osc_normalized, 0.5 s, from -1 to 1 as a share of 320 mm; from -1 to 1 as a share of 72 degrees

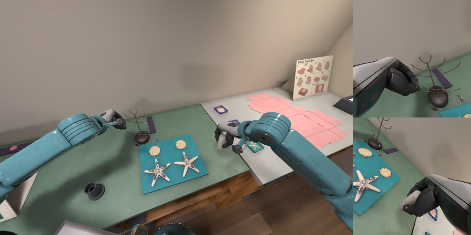R 478 -125 141, 0 0 -100, 87 50 0, 21, tips 15 27 125, 21 63 126, 4 63 125. L 468 317 173, 35 -19 -92, -79 -59 -17, 7, tips 15 -35 125, 21 -57 126, 4 -57 125. Base. Head 10 44. Camera 155 14 571, 71 13 -70, 18 -98 0

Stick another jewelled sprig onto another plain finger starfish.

[0.000, 0.000, 0.000, 0.000, 0.000, 0.000, 0.88, 0.000, 0.000, 0.000, 0.000, 0.000, 0.000, 0.000, 0.000, 0.000, -0.102, -0.127, -0.059, 0.133, 0.172, -0.420, 0.93, 0.000, 0.000, 0.000, 0.000, 0.000, 0.000, 0.000, 0.000, 0.000, 0.000, 0.000, 0.000, 0.000, 0.000]
